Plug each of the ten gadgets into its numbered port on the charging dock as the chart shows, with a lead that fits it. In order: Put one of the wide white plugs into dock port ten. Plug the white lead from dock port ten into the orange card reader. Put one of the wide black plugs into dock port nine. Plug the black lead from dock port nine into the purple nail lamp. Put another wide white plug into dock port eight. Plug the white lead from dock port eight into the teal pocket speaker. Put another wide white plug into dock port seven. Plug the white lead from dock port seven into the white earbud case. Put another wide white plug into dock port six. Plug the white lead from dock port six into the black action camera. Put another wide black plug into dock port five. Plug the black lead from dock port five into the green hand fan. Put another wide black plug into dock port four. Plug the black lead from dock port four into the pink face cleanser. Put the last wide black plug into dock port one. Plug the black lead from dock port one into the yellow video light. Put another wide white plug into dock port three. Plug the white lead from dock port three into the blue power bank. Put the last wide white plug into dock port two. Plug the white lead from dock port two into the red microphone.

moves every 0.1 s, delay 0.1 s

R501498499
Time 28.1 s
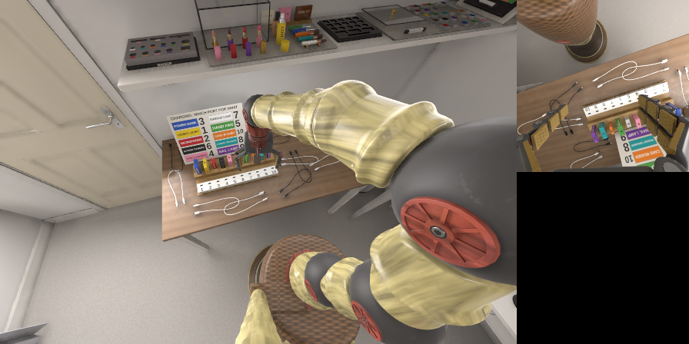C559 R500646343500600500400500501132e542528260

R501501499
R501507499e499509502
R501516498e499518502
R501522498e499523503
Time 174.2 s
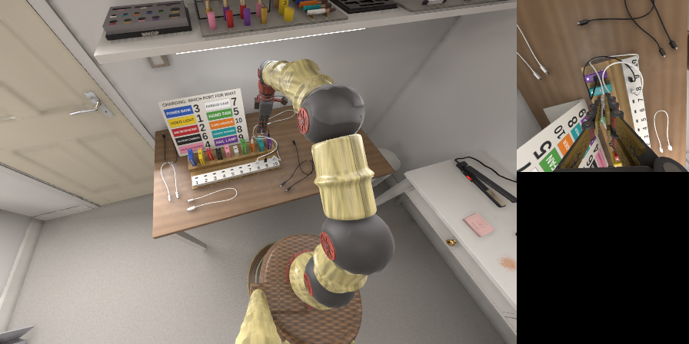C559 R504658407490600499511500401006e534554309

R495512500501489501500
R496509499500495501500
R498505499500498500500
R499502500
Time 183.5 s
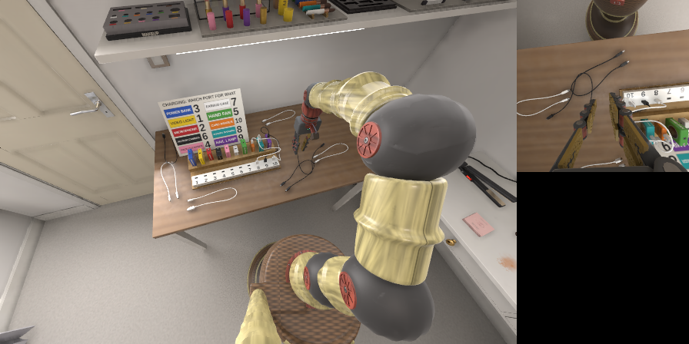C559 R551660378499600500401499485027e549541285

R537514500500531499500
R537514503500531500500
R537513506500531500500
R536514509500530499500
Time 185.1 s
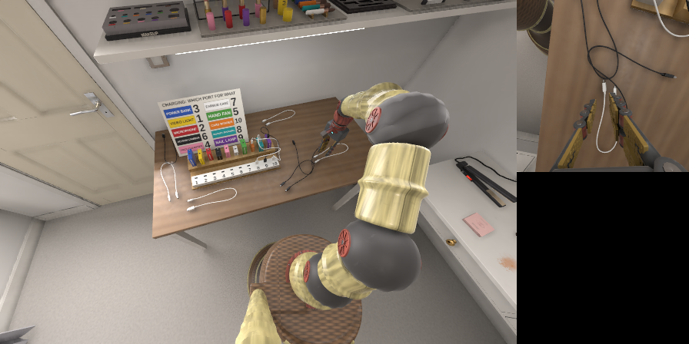C559 R589680390500600500447500585026e565554305

hold
hold
R499502498500499500500
R498507499500498500500
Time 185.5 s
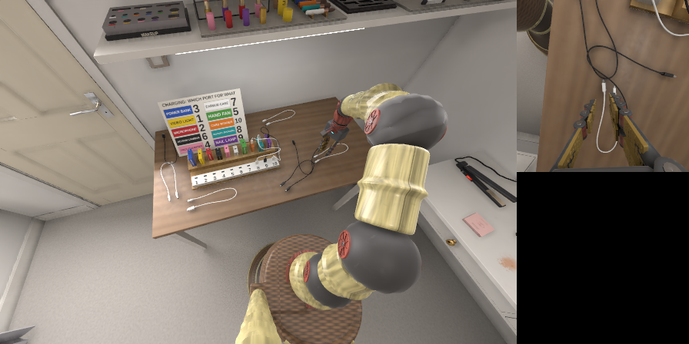C559 R589680390500600500448500585026e565555304

R498516499500497500500
R498523499501496500500
R498527498
R498526498
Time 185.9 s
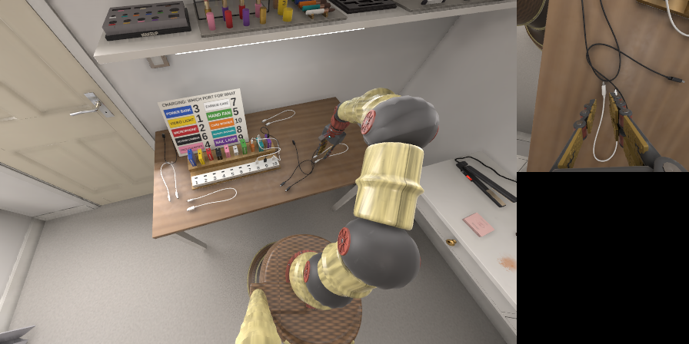C559 R588688390500600500444500583027e565558307

R499522499500499500500
R499518499
R500513499
R500509499
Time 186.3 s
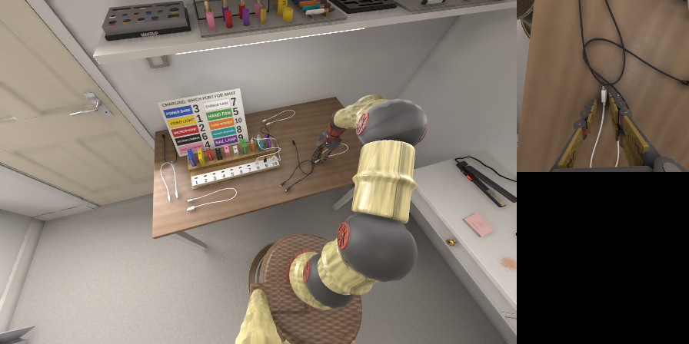C559 R588698390499600499443500582027e566562311

R500505499
hold
hold
R499500499
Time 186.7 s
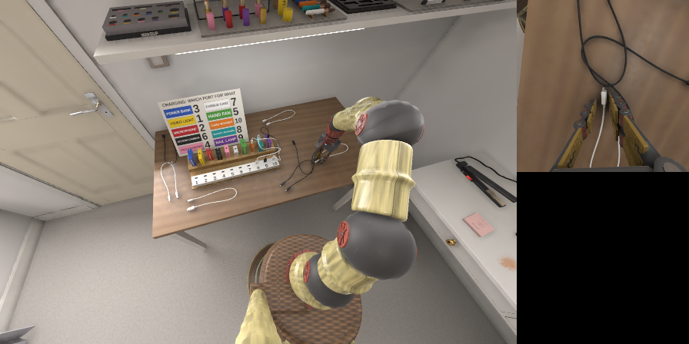C559 R588700390500600500443500582026e566564312

hold
R499499499
R499498499500500500474
hold
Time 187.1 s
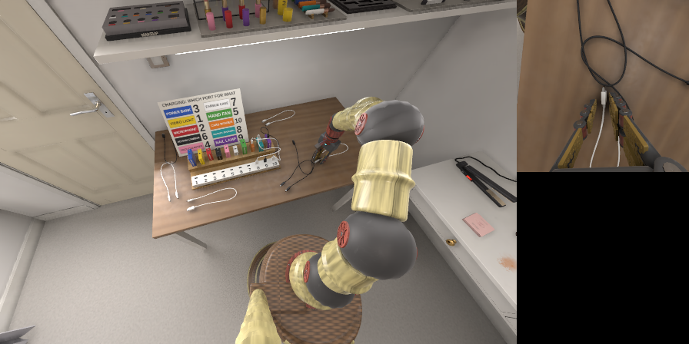C559 R588700390500600500443500582026e566564312

hold
hold
hold
hold
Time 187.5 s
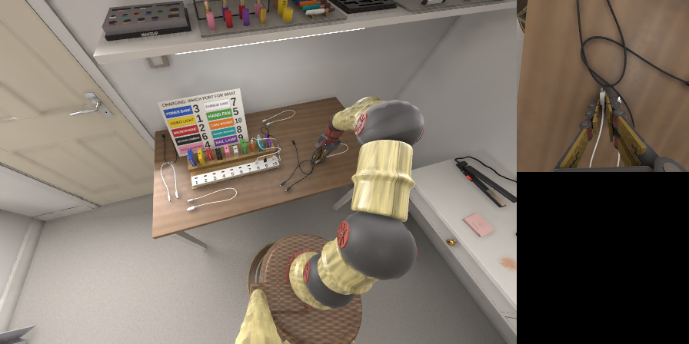C559 R588700390500600500443500582009e566564312

hold
hold
hold
hold
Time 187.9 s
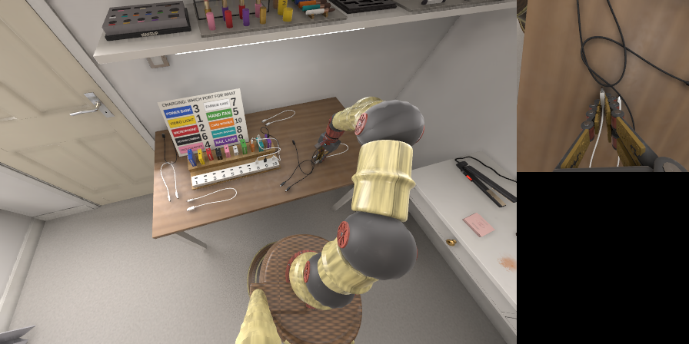C559 R588700390500600500443500582008e566564312

R500497499
R499495499
R498490498
R496480497501501498500
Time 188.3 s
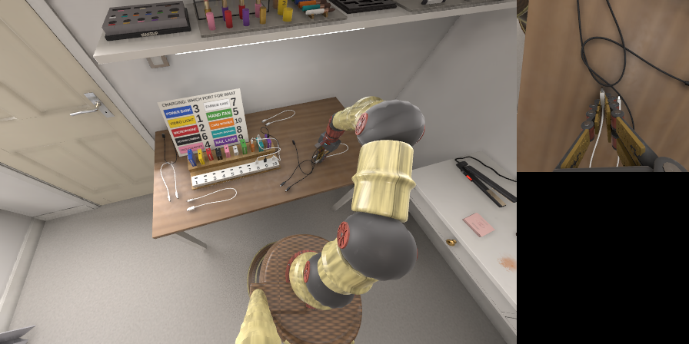C559 R587699390500600500443500582007e566563311

R492471496503502496500
R484463496505504493500
R476461496506506490500
R469461497506507488500
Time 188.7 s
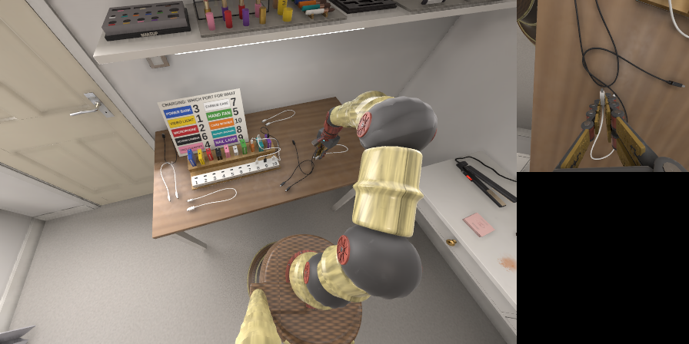C559 R583687389507600506447499585007e561556304

R463465497507507487500
R458469498507507487500
R455473497506507487500
R453479496506507487500
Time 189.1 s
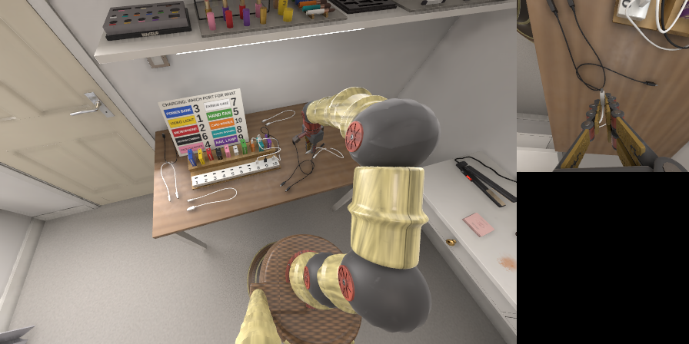C559 R567673388527595514456500590007e549548293

R452487495506507487500
R453498494505507487500
R458510494505507487500
R467525495505507488500
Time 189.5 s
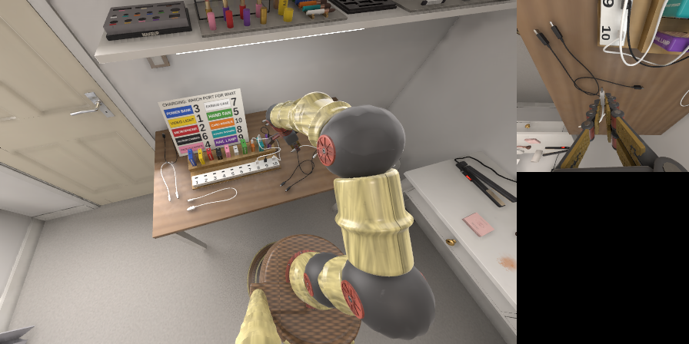C559 R546669386547586517465500594007e538549290

R477534496504506489500
R488538497502504492500
R495535498502502495500
R499527498
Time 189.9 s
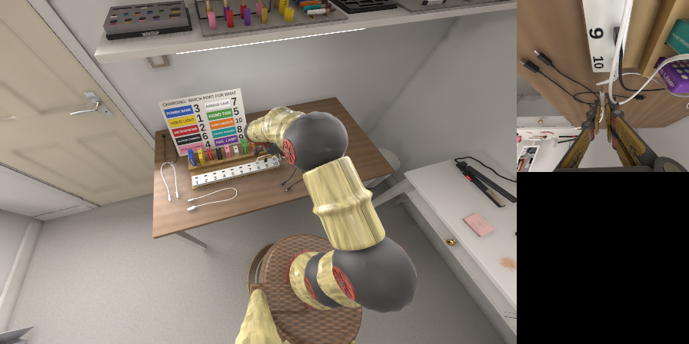C559 R538684385561577517473501596007e527560299

R500518498
R500509499
R500505499
Re499510501
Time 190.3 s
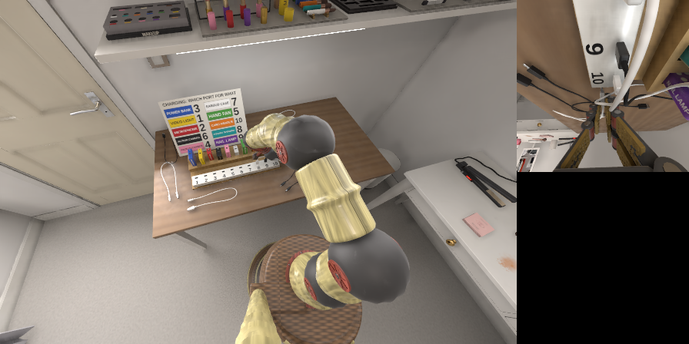C559 R537691385562577518473500596007e524565303

hold
hold
hold
R499499498500500500509
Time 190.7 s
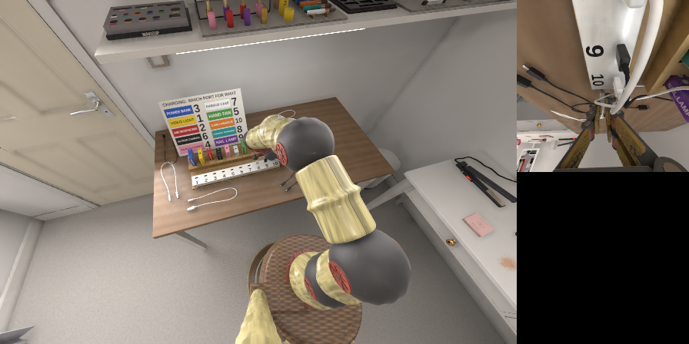C559 R537692385562577517473500596007e524566303

R497499498
R495498497
R494498497500500502500
R496498498498500507500
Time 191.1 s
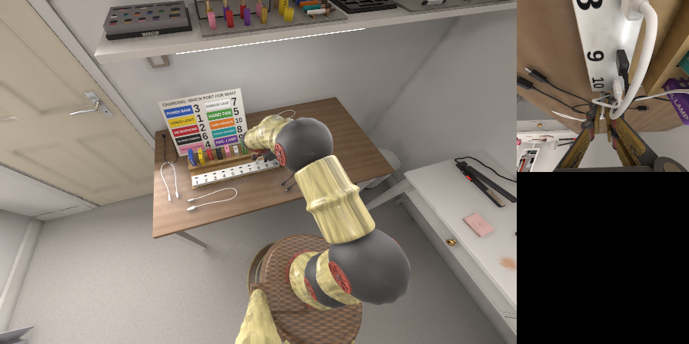C559 R535692384562577517473500596008e523566303

R499497498496500512500
R499497498495500516500
R499496498495501517500
R500497499495501518500
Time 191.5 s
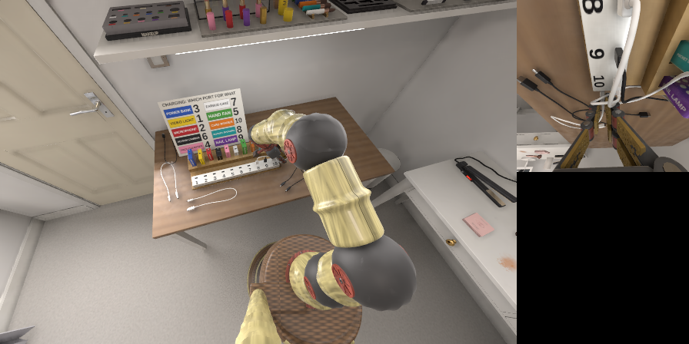C559 R534692384547587513473500596009e527562301

R500496499495500518500
R501497499495500518500
R501497499495500518500
R501497499495500518500
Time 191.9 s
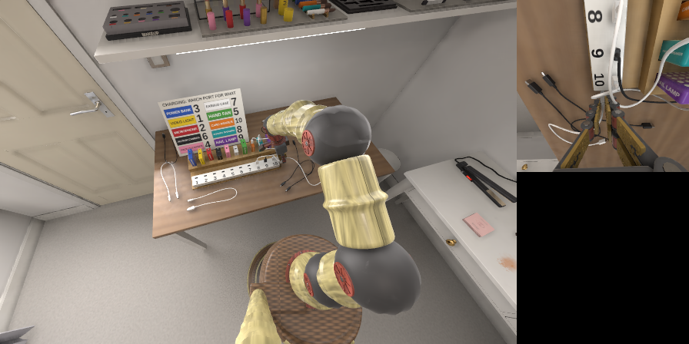C559 R534691384524597506473500596009e535557300

R501497499495500518500
R501497499495500518500
R501498499495501519500
R501498499495501519500
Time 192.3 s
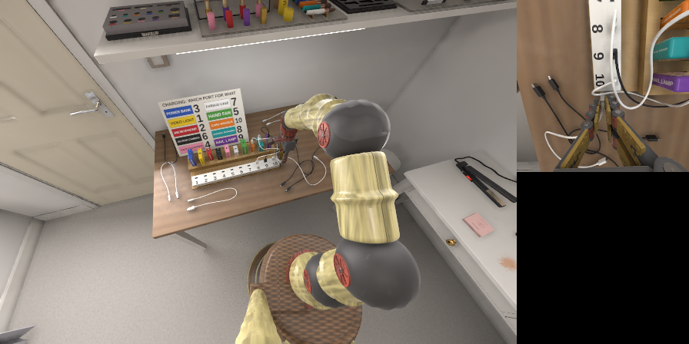C559 R534691384498600499473500596009e542556302

R501498498495500518500
R501498498496500514500
R500498499497500511500
hold
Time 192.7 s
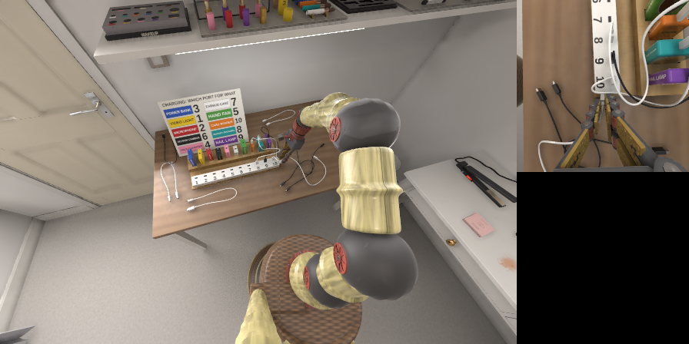C559 R535690384475597493473500596008e549558306

hold
hold
R500498499500500500490
hold
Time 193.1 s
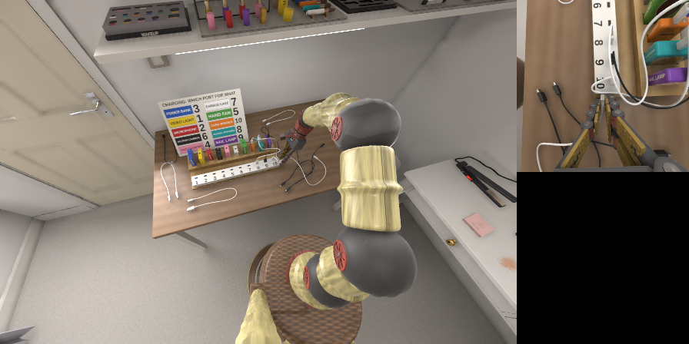C559 R535691384472596492473500596008e551559307

hold
hold
hold
hold
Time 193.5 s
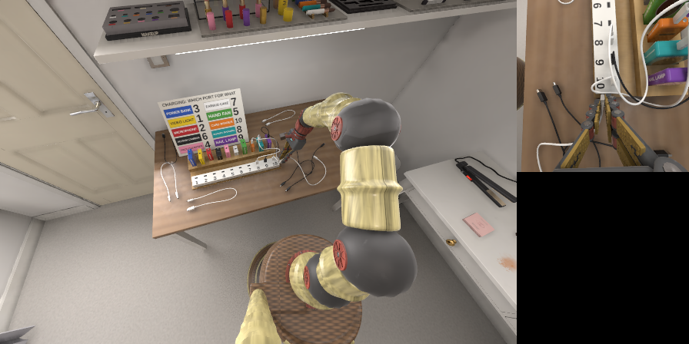C559 R535691384472596492473500596008e551559307

hold
R503496500
R506494501
R508491501
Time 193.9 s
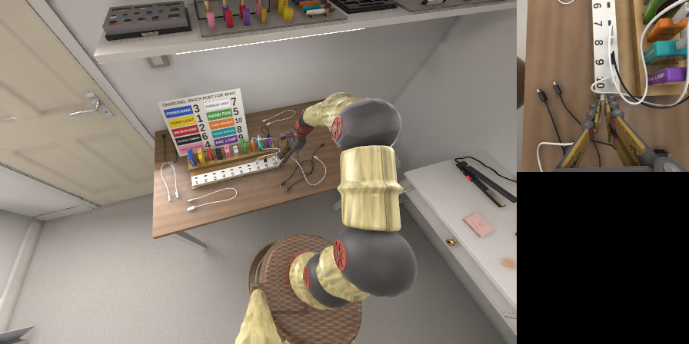C559 R535690384472596492473500596007e551559307

R508489501
R506488501
R504490500
R502494499
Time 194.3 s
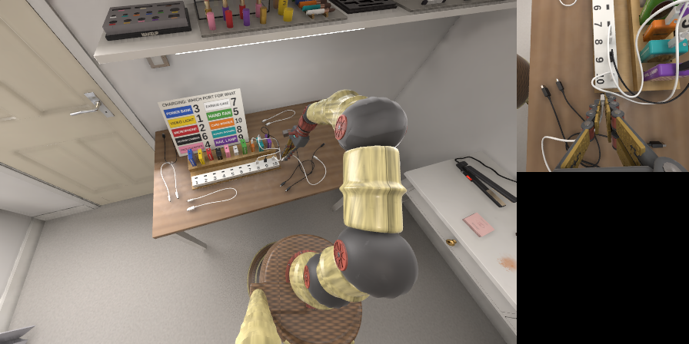C559 R538686385472596492473500596007e552558306

hold
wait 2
R501498499
R501494499
R501488499
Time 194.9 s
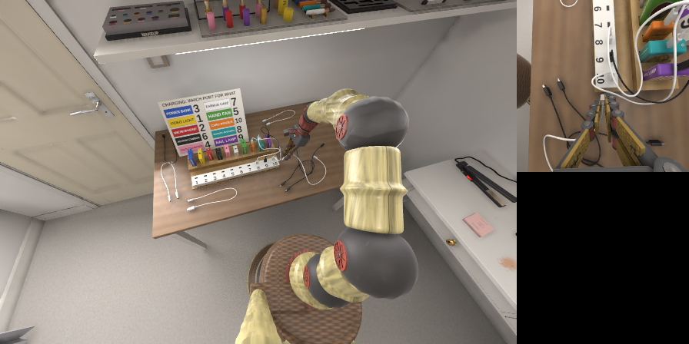C559 R538685385472596492473500596007e552557306

R500475499
R499461499
R495451499501500497500
R489449497502500494500
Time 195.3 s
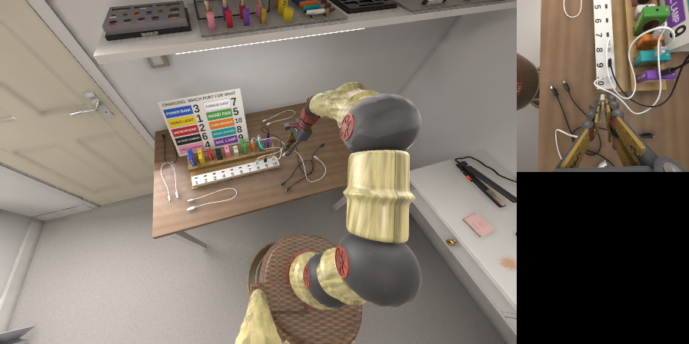C559 R538673385473596493473500596007e552553301

R478453496502500491500
R468462494502500489500
R459472493503500488500
R452481492503501488500
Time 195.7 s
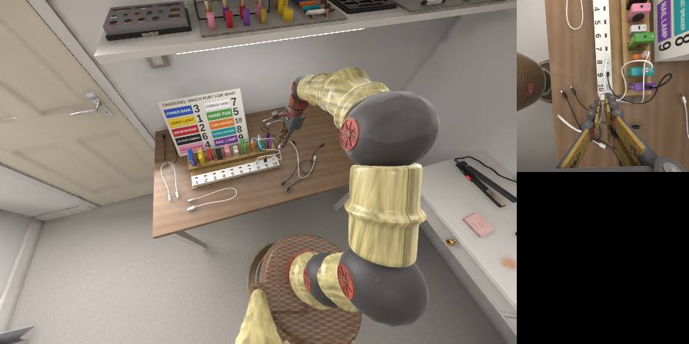C559 R527656384487599496473500596007e546545292

R448490490503501489500
R447500490503500491500
R450510491503500492500
R455520491502500492500
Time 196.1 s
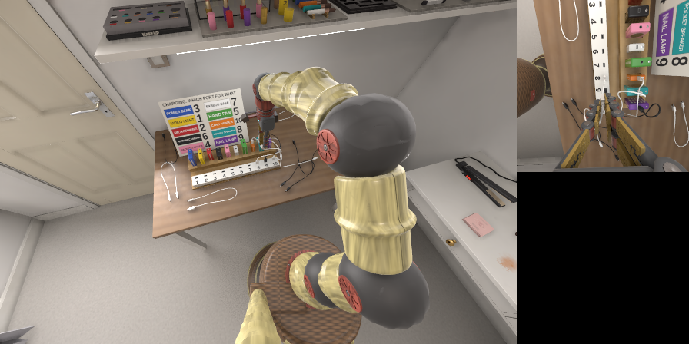C559 R505653380503600501474500597007e536543288

R463528492502500493500
R472532494502500494500
R483531495502500496500
R491526496501500498500
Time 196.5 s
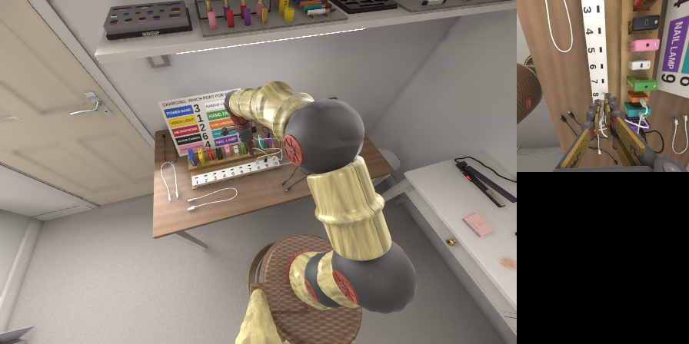C559 R490666377514599503475501597007e525548292

R497519498501500499500
R500514499
R501508499
R502503499
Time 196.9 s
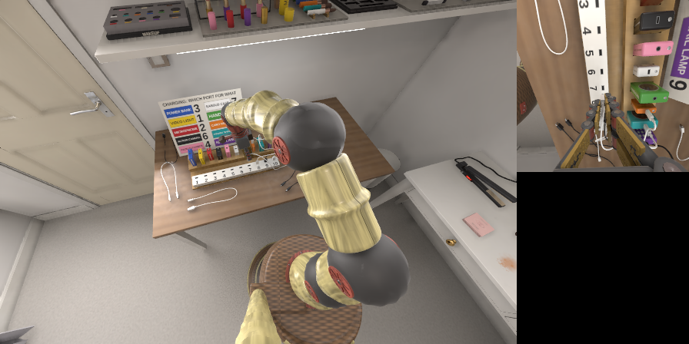C559 R489675377516599504475501597007e521552295

R502501499
hold
Re500507500
hold
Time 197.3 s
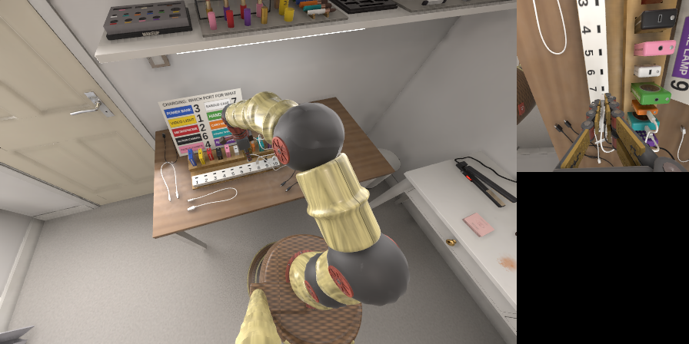C559 R489676377516599504475500597007e521552295

hold
hold
R501498499
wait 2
R499502499
R498507499
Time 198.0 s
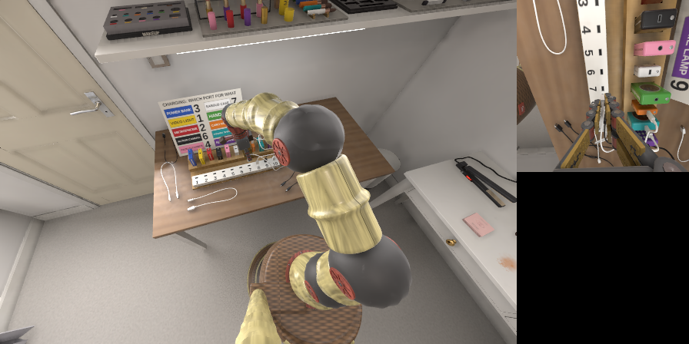C559 R489676377516599504475500597007e521553295

R497511498
R498512499
R499511499
R501509499501500501500
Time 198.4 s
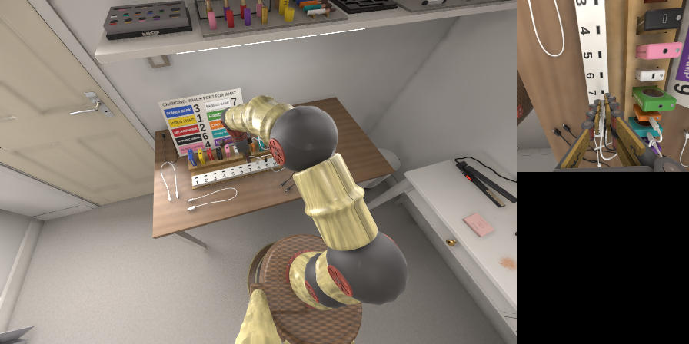C559 R488680377516599504475501597007e520555297

R502506499
R503503499
R503502499
R503502499
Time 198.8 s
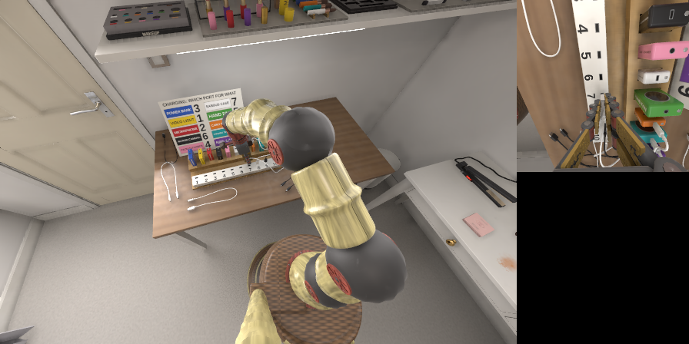C559 R488684377516599505475500597007e520556298

R503502499
R503502499
R501503499500500500500
R501505499
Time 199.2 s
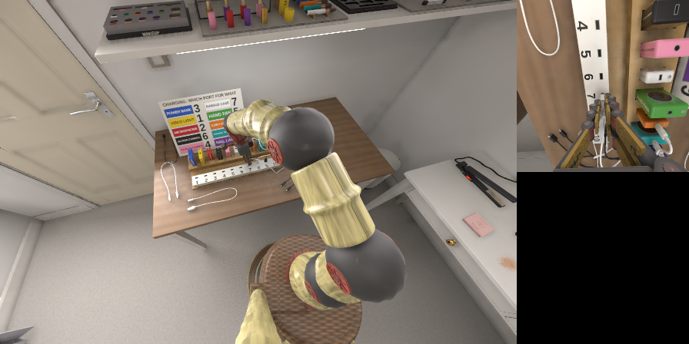C559 R489685377516599504475500597007e520557298

R500509499
R500511499
R500510499
hold
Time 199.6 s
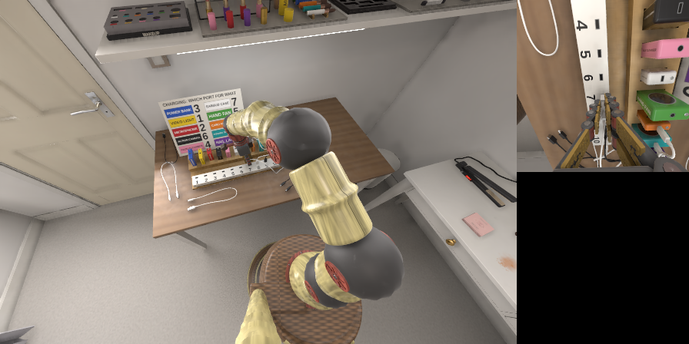C559 R488687378516599504475500597007e518558300

R501506499
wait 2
R501505499
R501504499
R501501499
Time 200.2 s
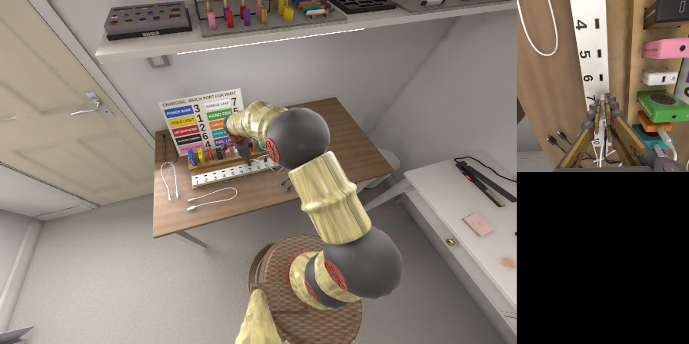C559 R488687378516599504475500597007e518558301

R501499499
R501497499
hold
R501496499
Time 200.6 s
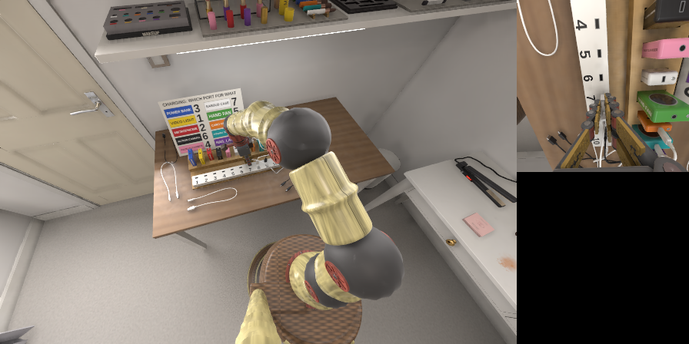C559 R488687377516599504475500597007e519558299

hold
hold
R501497499
R501498499500500500519
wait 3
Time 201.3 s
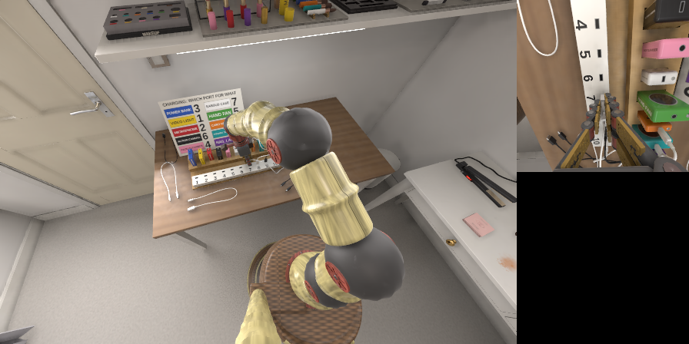C559 R488687377516599504475500597008e519557299

hold
hold
R500499499
R496498498
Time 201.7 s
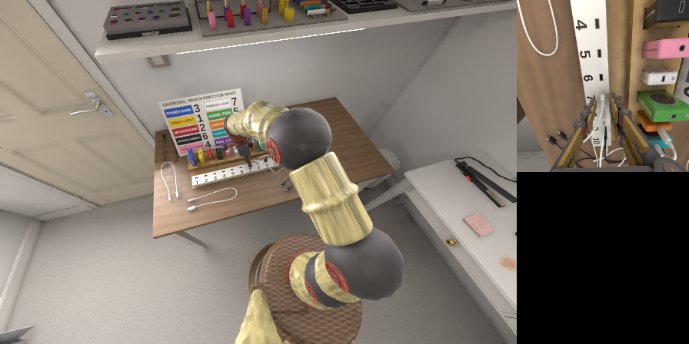C559 R488687377516599504475500597027e519558299

R491497496
R484495494
R480493493
R479490494
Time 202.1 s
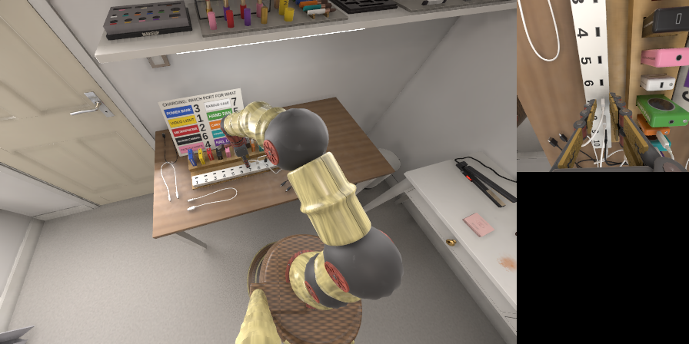C559 R484687376516599504475500597026e517558299

R480489494
R484489495
R490490496
R495493498
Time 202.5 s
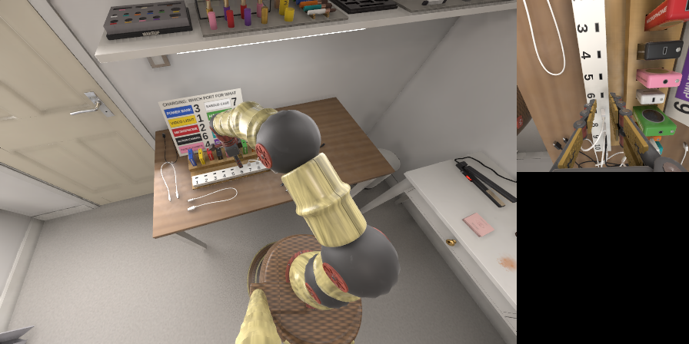C559 R476683374516599504475500597026e514557297

hold
hold
hold
R501493499
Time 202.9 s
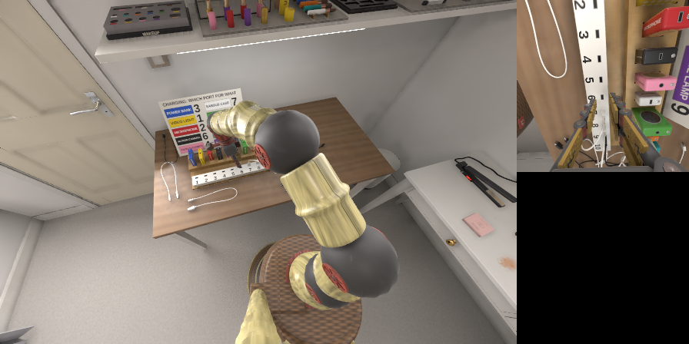C559 R474682373516599504475500597026e514557297

R501485499
R501472499500498500500
R503461498500494500500
R507455500500487501500
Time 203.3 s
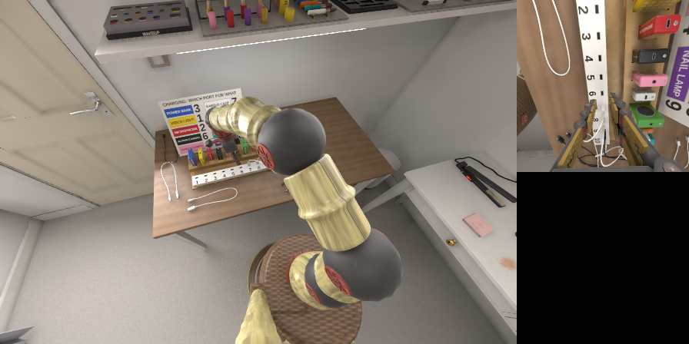C559 R474674373516599504473500596027e515555295

R513456501499480502500
R521464502498473503500
R526473504497469503500
R531482505497468502500
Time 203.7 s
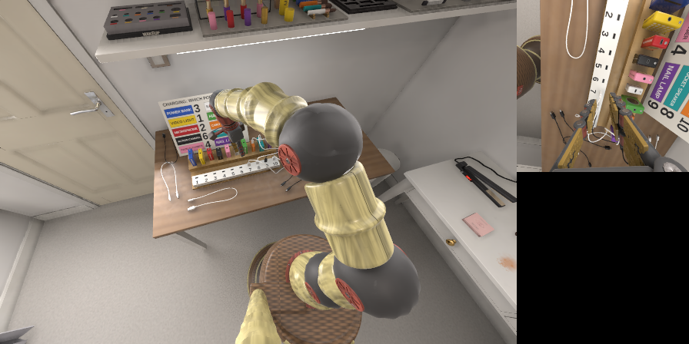C559 R481658374510599508443499582026e523546288

R534488505497467502500
R536493505497467502500
R539496505496467502500
R540498506496467501500
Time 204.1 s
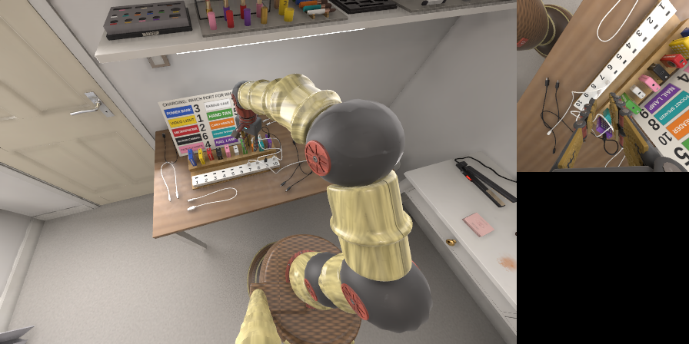C559 R495654377503600507412499547026e531543284

R541500506497468500500
R542502506497468500500
R543503506497468500500
R543504507498468499500
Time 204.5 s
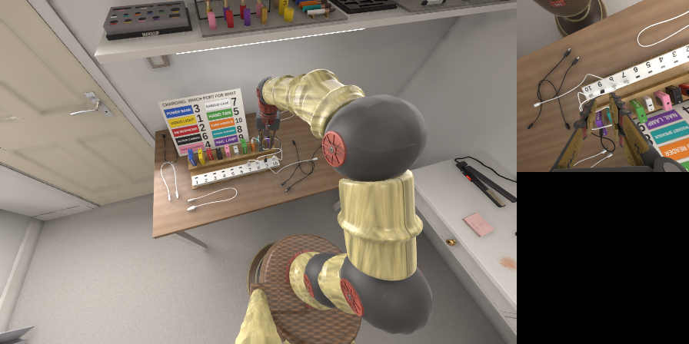C559 R512655380499600502400499501026e537542286

R543505507499468499500
R543507506499468499500
R543507506500469499500
R543508507500469499500
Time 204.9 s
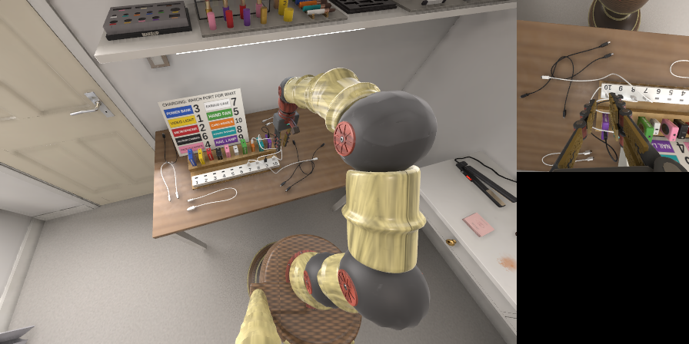C559 R530658383499600500410499456026e542543289

R543508506500468500500
R542510506500468500500
R541511506501468499500
R540512506501468499500
